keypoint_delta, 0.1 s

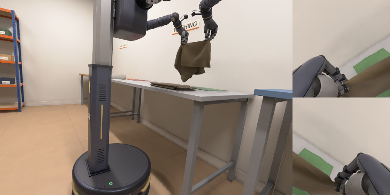R 433 -301 1071, 4 99 11, 82 -10 57, 0, tips 13 36 125, 21 50 125, 5 52 126, -13 48 122, -28 49 109. L 313 -302 1245, 12 99 0, -82 10 -57, 0, tips 18 -37 125, 22 -52 126, 5 -51 125, -13 -47 122, -27 -49 110. Base. Camera 879, 1 16 99, 100 -8 0

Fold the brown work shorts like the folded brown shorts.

R495497498502501500502500500t506533485i498481491m500489494r500499500 L495497497502500501502500501t500468485i496522490m500508496r500500500 B505500502
